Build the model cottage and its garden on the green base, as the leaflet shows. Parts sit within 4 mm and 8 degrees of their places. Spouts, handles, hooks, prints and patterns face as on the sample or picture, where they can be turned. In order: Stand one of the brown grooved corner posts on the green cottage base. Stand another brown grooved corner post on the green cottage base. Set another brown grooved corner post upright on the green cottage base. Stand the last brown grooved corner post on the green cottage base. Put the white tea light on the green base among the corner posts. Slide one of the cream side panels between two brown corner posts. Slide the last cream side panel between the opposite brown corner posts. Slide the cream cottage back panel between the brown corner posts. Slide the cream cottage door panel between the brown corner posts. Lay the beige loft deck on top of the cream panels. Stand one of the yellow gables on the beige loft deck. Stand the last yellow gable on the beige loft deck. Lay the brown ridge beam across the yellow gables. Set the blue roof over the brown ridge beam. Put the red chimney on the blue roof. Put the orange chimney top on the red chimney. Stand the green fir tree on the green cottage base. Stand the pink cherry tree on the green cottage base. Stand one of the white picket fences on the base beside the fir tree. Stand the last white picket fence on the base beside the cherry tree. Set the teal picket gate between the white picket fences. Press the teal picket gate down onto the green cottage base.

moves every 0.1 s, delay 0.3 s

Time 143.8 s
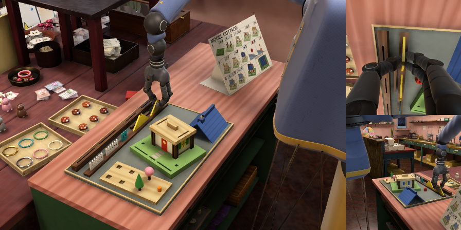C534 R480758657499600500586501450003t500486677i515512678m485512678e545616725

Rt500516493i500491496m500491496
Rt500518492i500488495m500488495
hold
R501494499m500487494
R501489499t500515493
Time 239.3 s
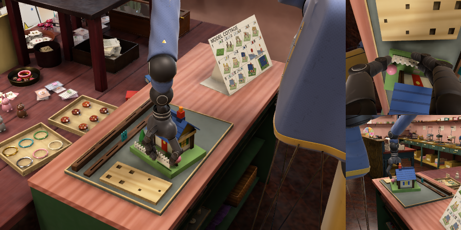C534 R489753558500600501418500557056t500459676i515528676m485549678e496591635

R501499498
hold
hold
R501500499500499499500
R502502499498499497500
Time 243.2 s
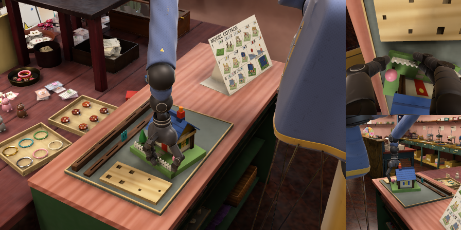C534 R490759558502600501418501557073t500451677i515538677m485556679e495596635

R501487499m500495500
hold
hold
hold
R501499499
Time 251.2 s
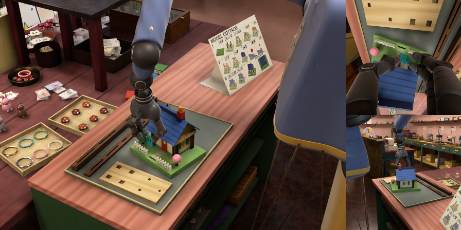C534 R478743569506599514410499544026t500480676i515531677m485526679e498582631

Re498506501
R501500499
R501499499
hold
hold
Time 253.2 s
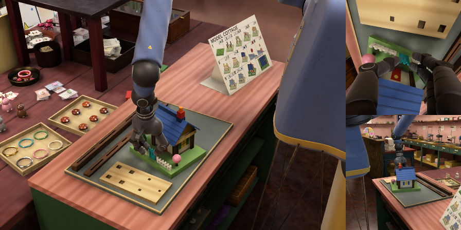C534 R479753568506598517409498541026t500481676i515531677m485527679e495591628

hold
hold
hold
R502499499501500502500
R503500498502500505500e499503497
R503500497503500507500e497509499
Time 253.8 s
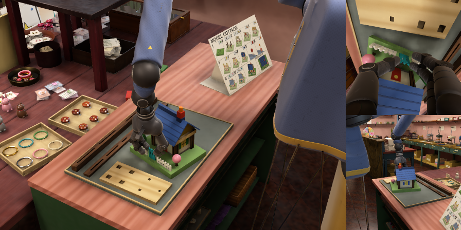C534 R478753568507598517409499541026t500481675i515531677m485527679e496590627

R502501498e497512503
R502502499e497513506
hold
R500499499e500500499
hold
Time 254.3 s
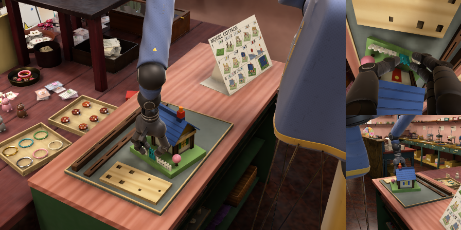C534 R479754568500598520409492541025t500481675i515531677m485527679e495593628

hold
hold
hold
hold
R501500499t500509497m500485496
Rt500503499m500495499
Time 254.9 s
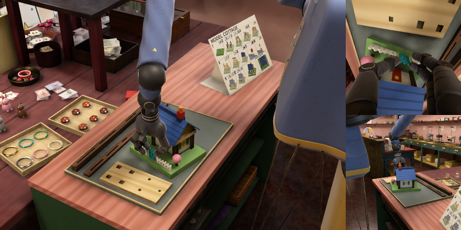C534 R479754568500598520409492541026t500481676i515531677m485527679e495593627

Rt500499500i500501500m500501500
R501498499t500498500i500503500m500502500
R501494499t500496500i500504500m500503500
R501490499t500494500i500505500m500503499
R501485499499501500500t500490500m500503499
R500484500498503500500t500491501i500501501m500501499
R496487505497504500500i500497500
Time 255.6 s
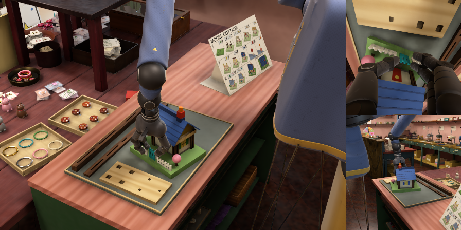C534 R479752568500598520409492541032t500477676i515534678m485531680e495591628

R491492508496505501500i500495500
R488496511496506501500i500496500
R488499511496506500500
R490500509497505500500
R492500507498503501500
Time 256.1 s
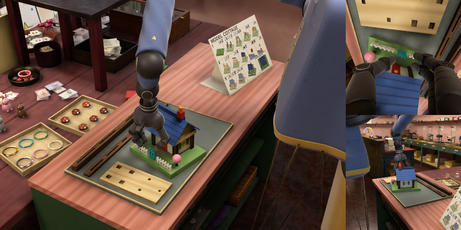C534 R476746570500599514412493547042t500468677i515533678m485532678e497588638

hold
hold
hold
R500499499
hold
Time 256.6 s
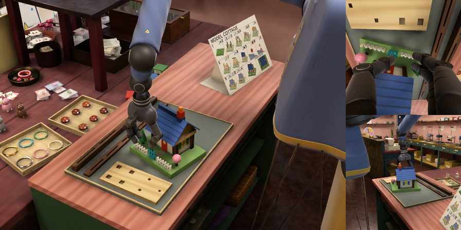C534 R472747574500599510415495553041t500468677i515531678m485532678e498589644

hold
R501500499500501499500
R501502499
R501504499
R501504499
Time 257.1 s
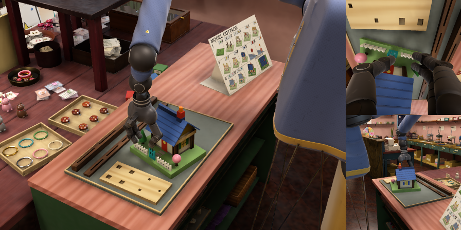C534 R472747575500599510415495553041t500468677i515531678m485532678e498589644

R500504499
R500504499
R501504499t500499500
R501505499
R500506500
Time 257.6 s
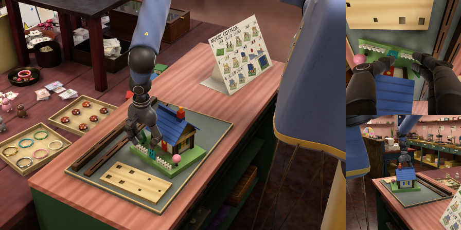C534 R472749575501599510415496553041t500468677i515531678m485532678e498592644

R500506500
R500506500
R501506500
R501506499
R501506499501500500500t500498501
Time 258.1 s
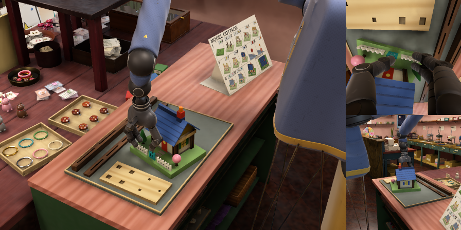C534 R472752575502600510416496553042t500467676i515531678m485532678e497594644

R501508499
R501510500
R501512500t500496502
R500513500t500495503
R500514501t500494503
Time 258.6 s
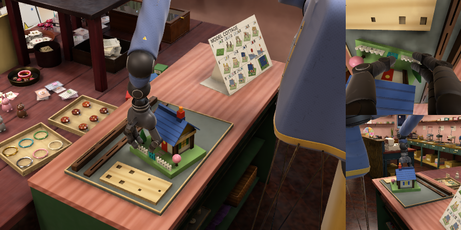C534 R472753575503600510415497553040t500470675i515531678m485532678e497595644

R500512501t500493504
R500500499500500500500t500492504
hold
Rt500494503
Rt500495502
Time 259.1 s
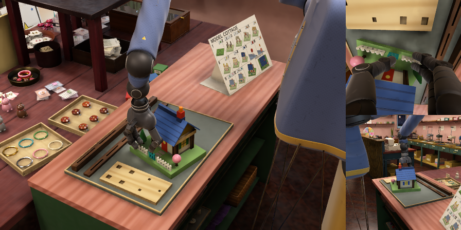C534 R472753575505600508415500553039t500470675i515531678m485532678e497596646

hold
Rt500496501
Rt500494501i500502500m500501500
R501502499t500494500
R501501499t500493500
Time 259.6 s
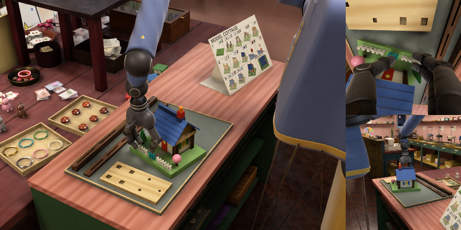C534 R472752574505600508415500553043t500467678i515531678m485532678e497595645

hold
R502500498
R502498499t500498500
R501496499t500499500
R501493499t500502500
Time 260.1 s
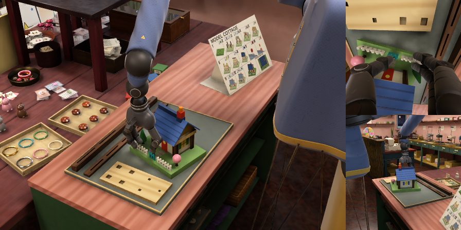C534 R472752574504600508415500553049t500462677i515533678m485533678e497595645

R501491499501500501500t500504499
R502492500502500503500t500504499
R503495500503500504500
R502497500
R501498499501500501500t500501500
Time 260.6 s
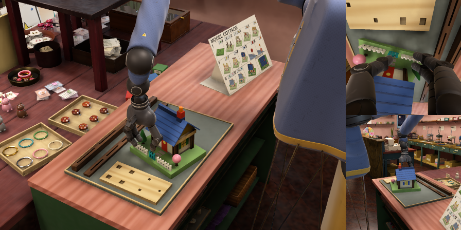C534 R472749575502600510415497553047t500464677i515533678m485533678e498592645

hold
hold
R499492497t500492500i500508500m500508500
R497483495t500488500i500512500m500513500
R494473491t500489500i500511500
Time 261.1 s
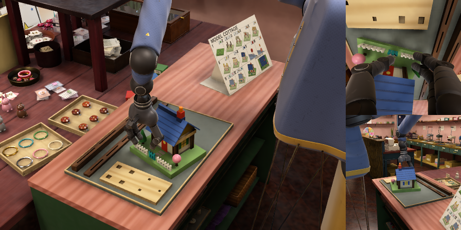C534 R472749575500599511415494553045t500465676i515533678m485533678e498591643

R492467488
R489464487
R488465486
R489469487
R492476489
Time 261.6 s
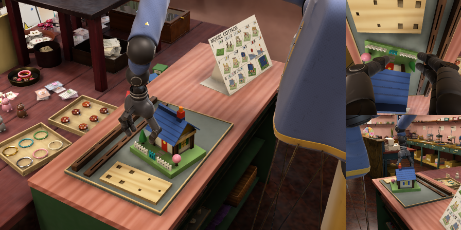C534 R468735571499599511415494553069t500454676i515545678m485545678e500581641

R494486493
R496494495
R498498496
hold
hold
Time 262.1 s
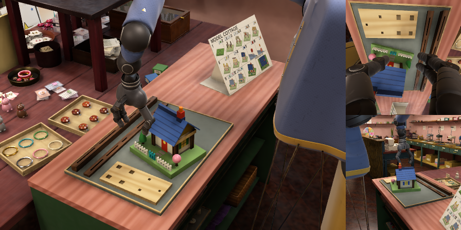C534 R464724566500599511415494553070t500453676i515545678m485545678e502575638

R501499499
hold
hold
hold
hold
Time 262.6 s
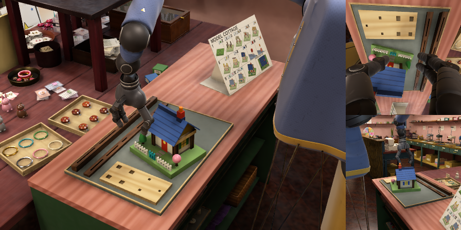C534 R464724566500599511415494553070t500453676i515545678m485545678e502575638

hold
hold
hold
hold
hold
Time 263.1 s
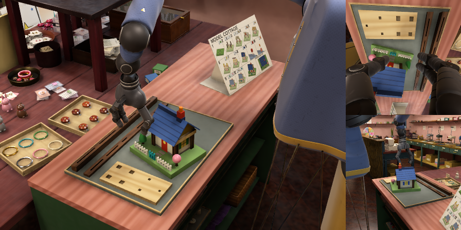C534 R463724566500599511415494553070t500453676i515545678m485545678e502575638

done
